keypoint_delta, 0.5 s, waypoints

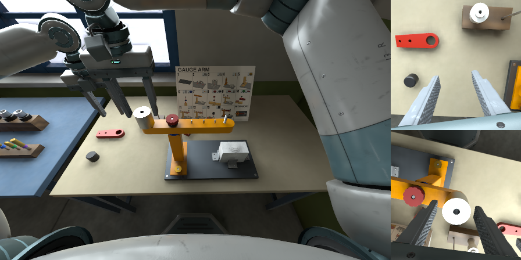R -158 262 291, 0 100 0, -100 0 -9, 67. L -330 354 389, 0 100 0, 98 0 21, 58. Base. Head 0 50. Camera 565, 0 77 64, 100 0 0

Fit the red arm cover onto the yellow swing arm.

R603477528500500500500500499 L640562536501501475499501526 B500500500 E500500
